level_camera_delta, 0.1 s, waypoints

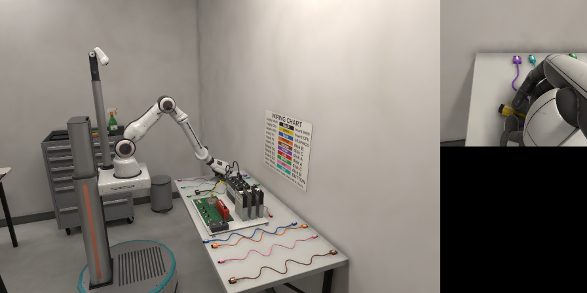R 15 804 1879, 4 88 46, 100 0 -10, 4, tips 25 48 155, 25 85 156, 9 62 97, -14 60 86, -31 56 79. Base. Camera 814, 0 29 96, 100 1 0

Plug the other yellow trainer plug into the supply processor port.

R500498500500500500512t500492501i499508500m499500507r500499502l501499505 B500500500
